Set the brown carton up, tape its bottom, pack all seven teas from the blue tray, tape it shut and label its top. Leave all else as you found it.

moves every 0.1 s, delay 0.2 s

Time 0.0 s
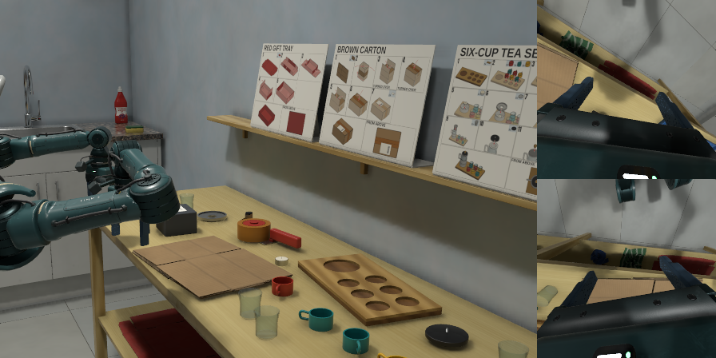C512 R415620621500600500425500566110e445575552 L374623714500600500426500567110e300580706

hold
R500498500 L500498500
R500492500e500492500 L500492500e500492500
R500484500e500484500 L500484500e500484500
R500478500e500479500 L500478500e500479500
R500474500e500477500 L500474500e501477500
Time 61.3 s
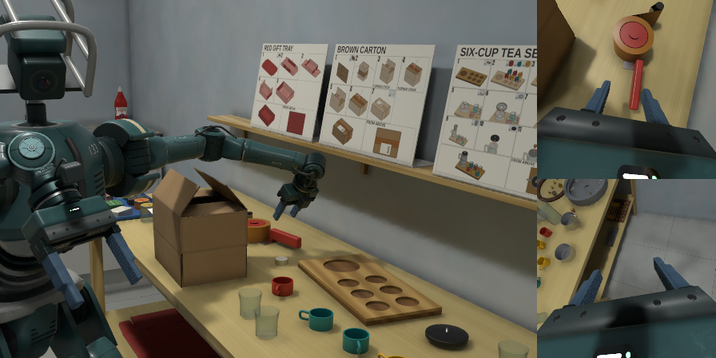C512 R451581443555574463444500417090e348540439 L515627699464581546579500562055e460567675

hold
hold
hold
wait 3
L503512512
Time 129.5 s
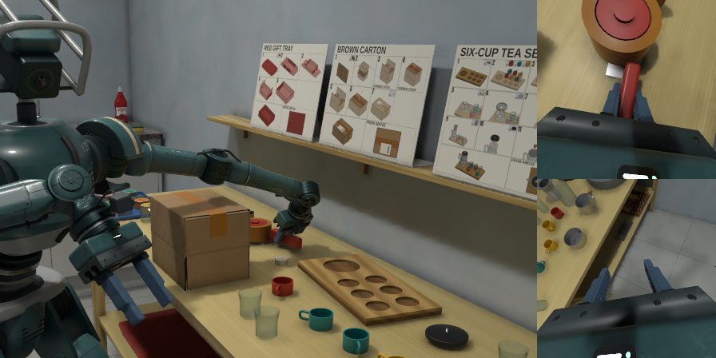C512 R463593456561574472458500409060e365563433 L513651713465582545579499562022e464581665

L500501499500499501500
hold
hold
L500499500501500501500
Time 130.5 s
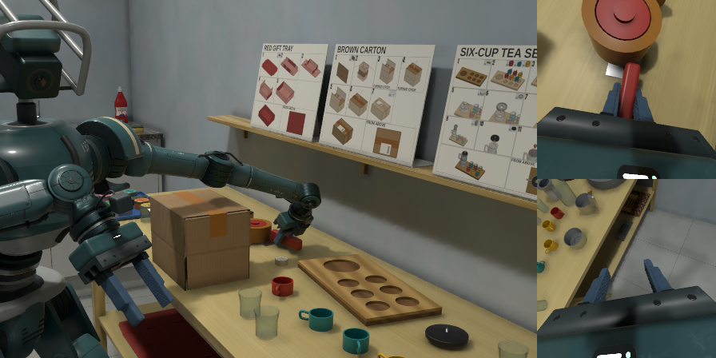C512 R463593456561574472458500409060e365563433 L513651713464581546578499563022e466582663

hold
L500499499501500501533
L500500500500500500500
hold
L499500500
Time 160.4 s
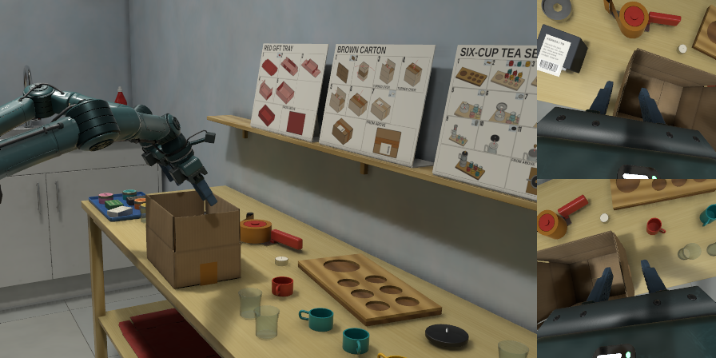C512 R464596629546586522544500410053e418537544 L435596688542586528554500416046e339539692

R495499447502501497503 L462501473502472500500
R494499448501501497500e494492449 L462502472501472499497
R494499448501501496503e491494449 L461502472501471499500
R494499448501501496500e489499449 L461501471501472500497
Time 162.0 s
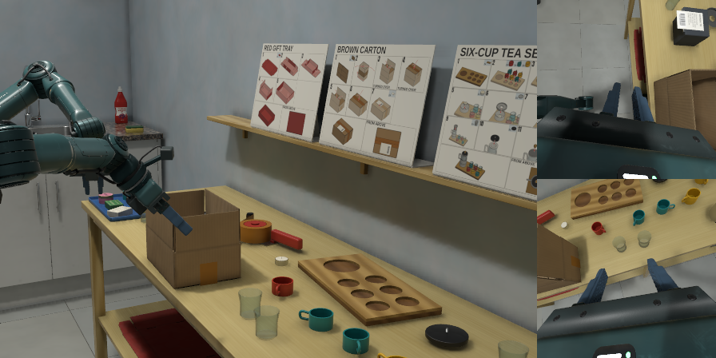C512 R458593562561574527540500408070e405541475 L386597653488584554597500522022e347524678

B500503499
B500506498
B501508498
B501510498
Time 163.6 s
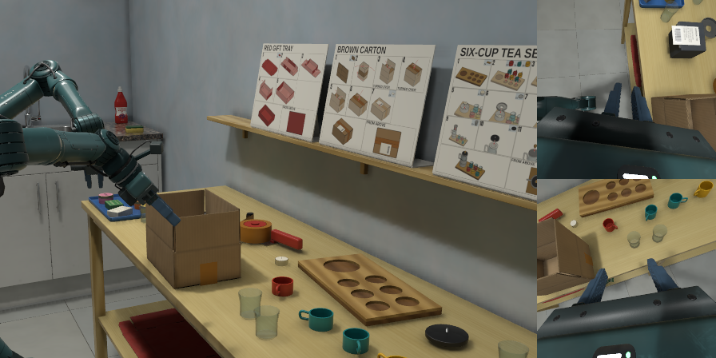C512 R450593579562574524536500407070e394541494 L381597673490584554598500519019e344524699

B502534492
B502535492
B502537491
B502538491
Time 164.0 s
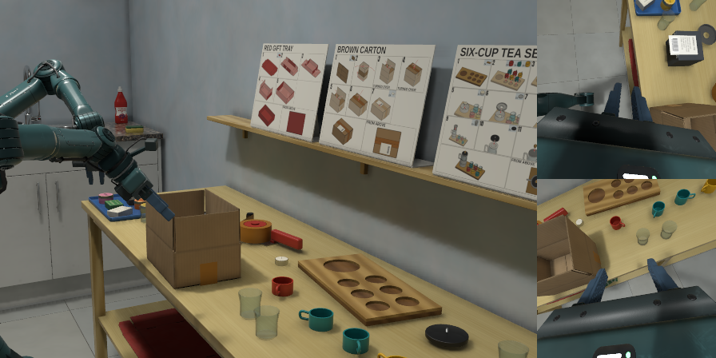C512 R445593589563574523534500406070e387541506 L379597685491584554599500516019e342524712

B503538491
B503539490
B503539490
B502540490
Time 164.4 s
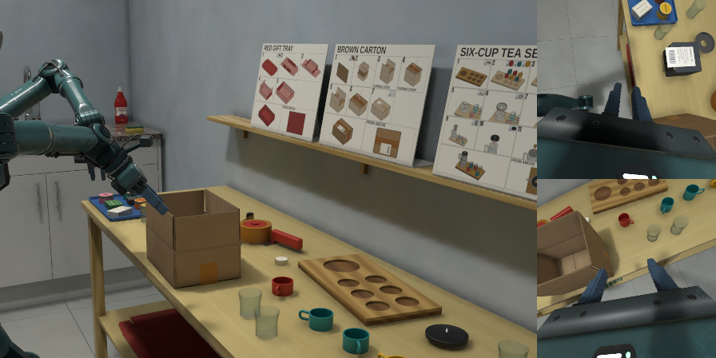C512 R440593601563574521531500405070e380541519 L377597698492584554599500514019e341524726

B502540491
B502541490
B503540490
L500500500 B503541490
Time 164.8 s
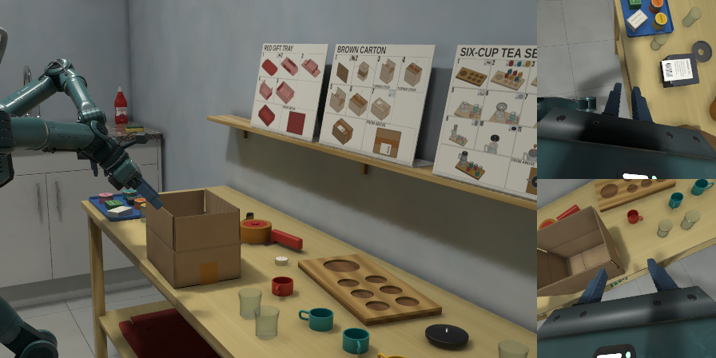C512 R435593614564574519528500404070e373541534 L375597712494584554599500511019e340524742

B503541491
B502541490
B502539490
B502539491
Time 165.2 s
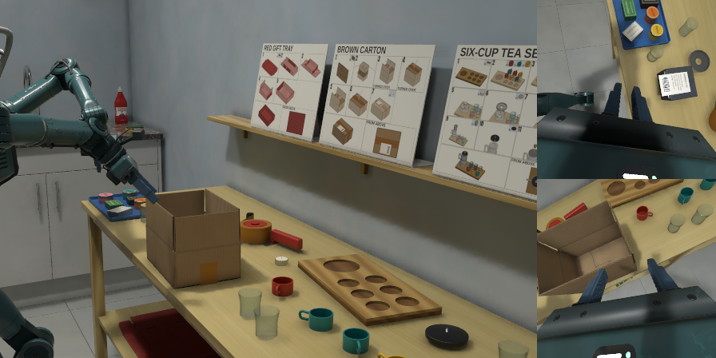C512 R431593627564574517525500403070e366541549 L373597727496584555600500508019e339524758

B503538491
B503538491
B502537491
B502536491
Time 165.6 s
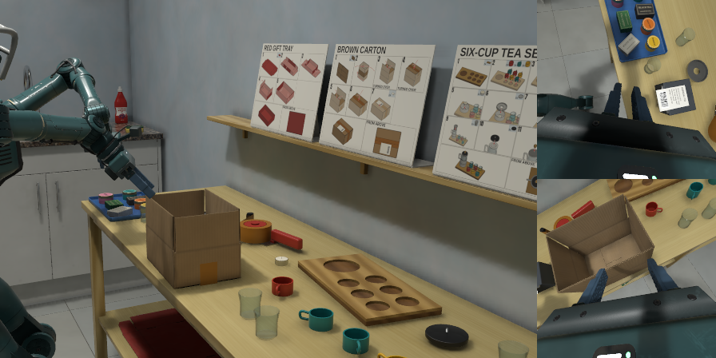C512 R427593639565574515523500403070e360541563 L372597742497584555600500505019e339524773

B502534492
B502533492
B502532492
B502530493
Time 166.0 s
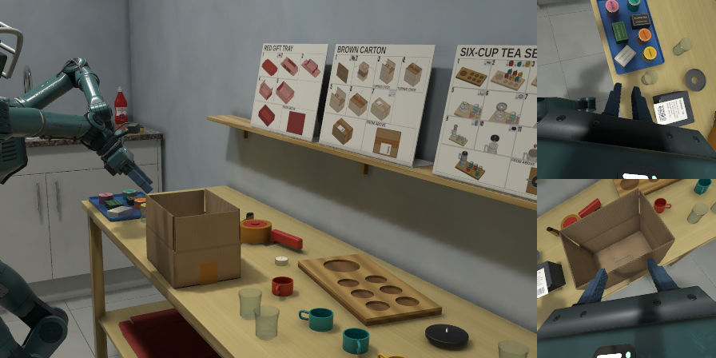C512 R424593651565574513520500402070e354541577 L371597755499584555600500502019e339524787

B502529493
B501527493
B501525494
B501523495
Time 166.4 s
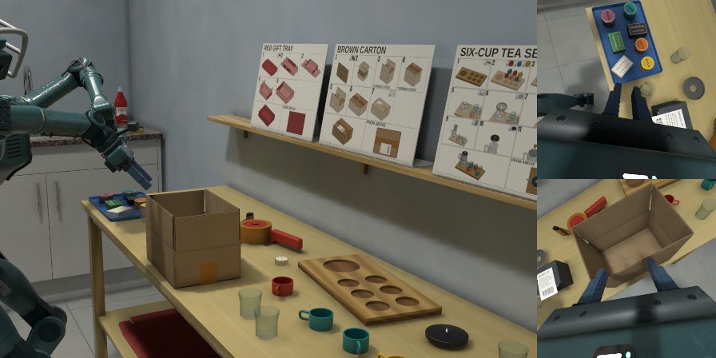C512 R421593661566574512518500402070e350541588 L371597766500584555600500500019e339524799

B502522495
B501520495
B501517496
B501515496
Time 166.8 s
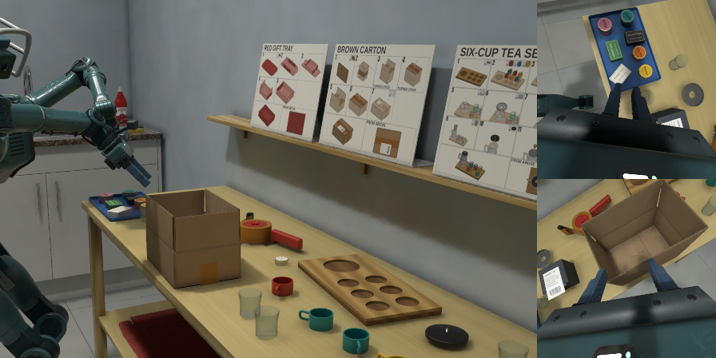C512 R419593670566574511516500401070e346541599 L371597776501584555600500498019e340524810

B501513497
B500511497
B500508498
B500506499
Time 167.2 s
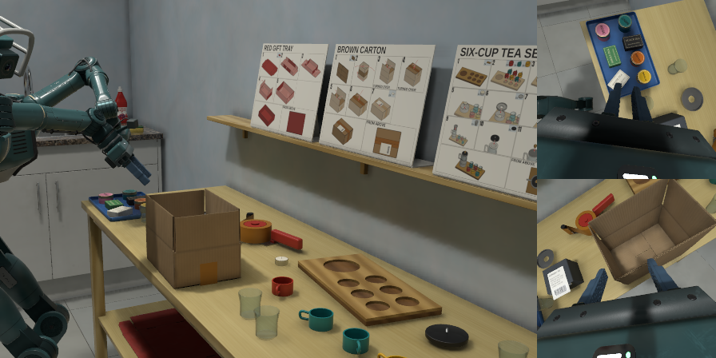C512 R418593674566574510515500401070e345541604 L371597781501584555600500497019e340524814

B501504499
hold
hold
hold
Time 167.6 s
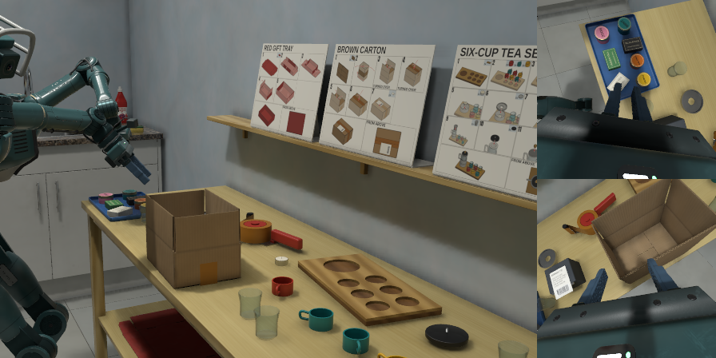C512 R417593677566574510514500401070e344541606 L371597783502584555600500497019e340524817

hold
hold
L503506507500512501506
L506511513500524501510
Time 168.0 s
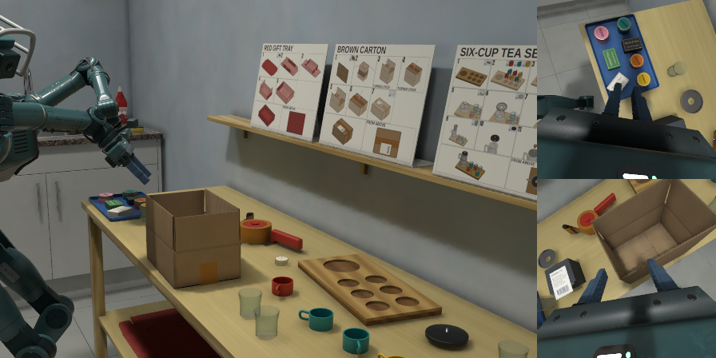C512 R417593677566574510514500401070e344541606 L371597783502584555600500497019e341524817

L506513516499528501500
L506513516499529501505
L507514515499529501500
L507514514500529501505
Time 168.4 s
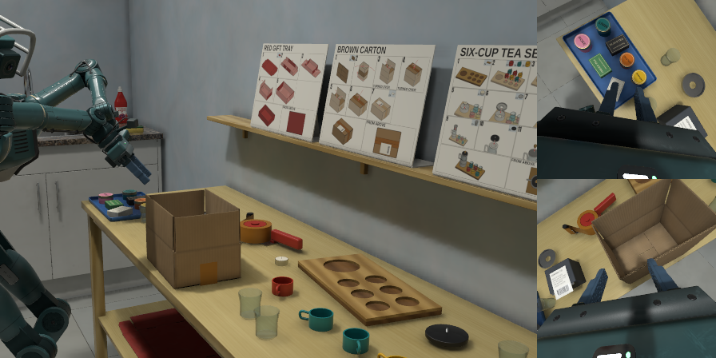C512 R417593677566574510514500401070e344541606 L374601788519584551593501464033e337527823

L506514514500529501500
L505513513499529501504e472523533
L504513513499529502500e468532536
L504514513500529502505e466535533
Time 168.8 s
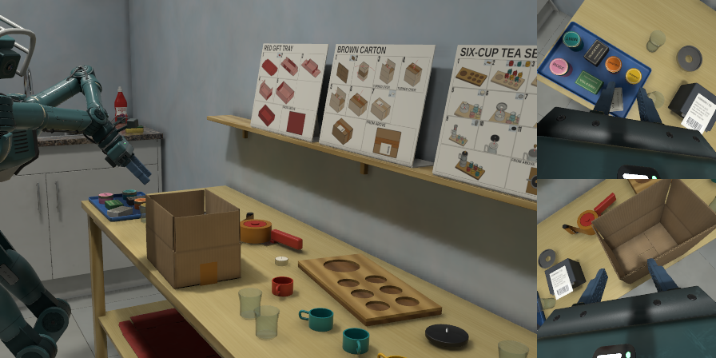C512 R418593677566574510514500401070e344541606 L377607795538584538569502428043e329532836

L505514513500529501500e462534529
L504514513499529501505e459532524
L503514513499529501500e458527519
L503513512500529501504e461526515
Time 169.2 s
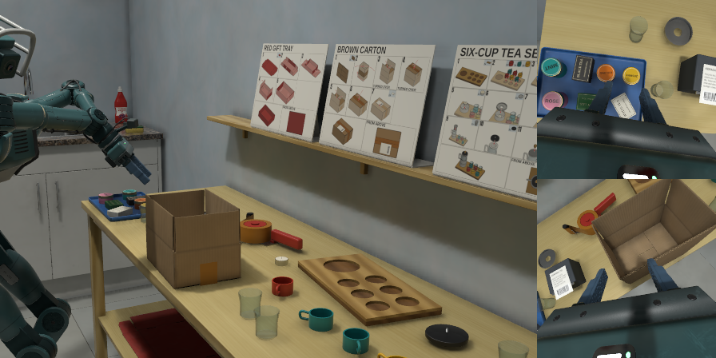C512 R418593677566574510514500401070e344541606 L379614801550585516528502404053e309550852

L503513512500529501500
L503514513500530502505
L502514513499530502500
L501514512499529501505
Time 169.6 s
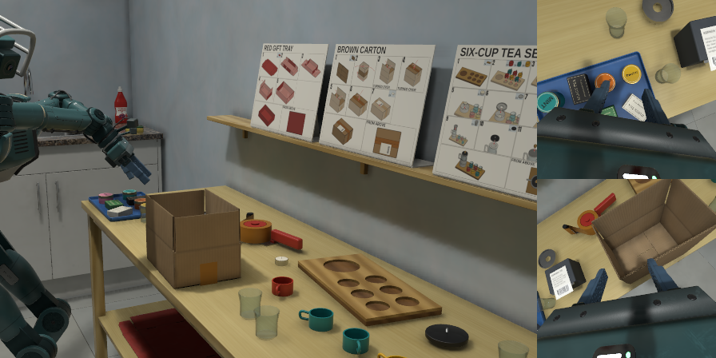C512 R417593677566574510514500401070e344541606 L380619807551586494485502401062e295559857

L501513512499529501500
L501513513500530501504
L500513513500530501500
L500513513499530501505
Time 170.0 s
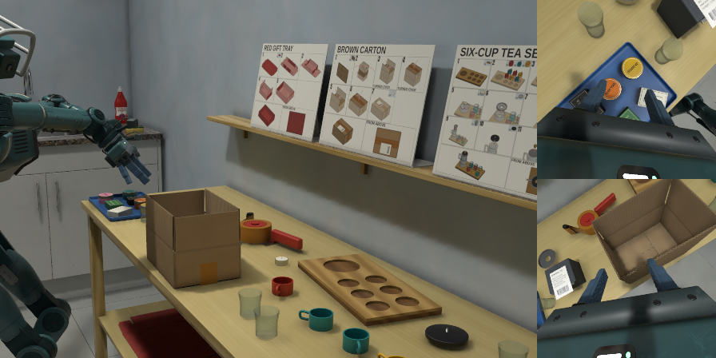C512 R417593677566574510514500401070e344541606 L381624812544586475450501413071e290561857

L499513513499530501500
L499511512499528500500
L500506507499518500500
hold
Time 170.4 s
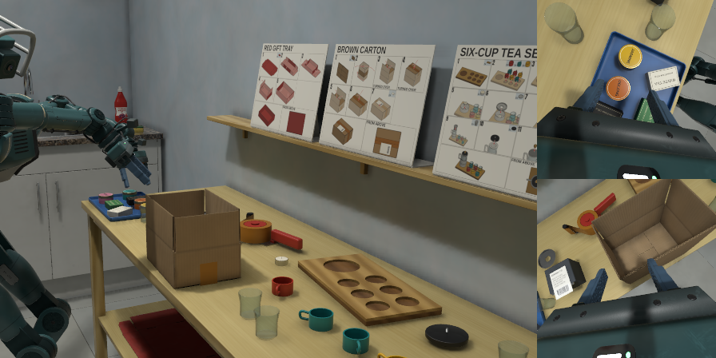C512 R417593677566574510514500401070e344541606 L381630818529587459418500442076e294562857

L500500500
hold
hold
hold
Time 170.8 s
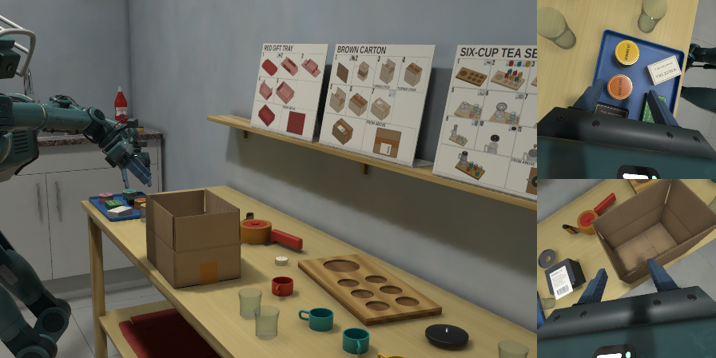C512 R417593677566574510514500401070e344541606 L381631819524586456413499451076e297562856

L500501500
L499501501
hold
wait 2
L505514497e511499498
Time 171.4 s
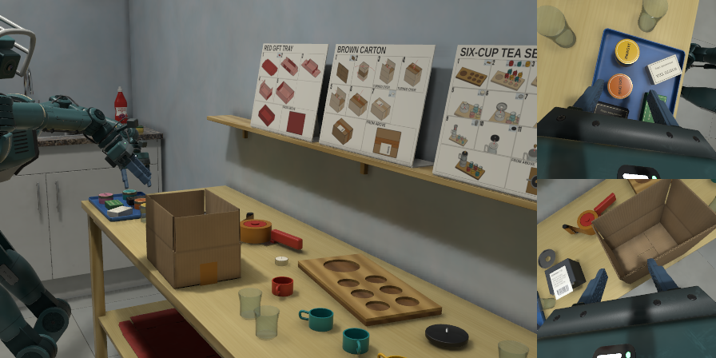C512 R417593677566574510514500401070e344541606 L381631819524586456413500451076e296562857

L509528495e521499496
L508531495
L504526498
L501523499
